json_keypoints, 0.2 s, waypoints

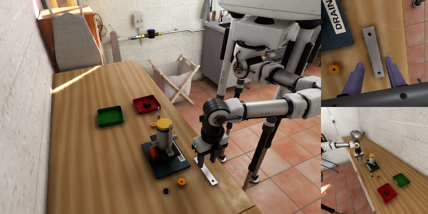R 687 103 984, 0 0 -100, -92 39 0, 40. Base. Camera 1114 306 1561, -57 -57 -60, -70 72 -2
{"arm": {"points": [687.1, 103.6, 1103.9, 715.0, 91.6, 983.9, 659.6, 115.0, 983.8]}, "base": [0.0, 0.0, 0.000]}

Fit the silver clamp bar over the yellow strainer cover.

{"arm": {"points": [686.9, 103.5, 1081.9, 715.0, 91.6, 962.0, 659.6, 115.0, 961.8]}, "base": [0.0, 0.1, 0.000]}
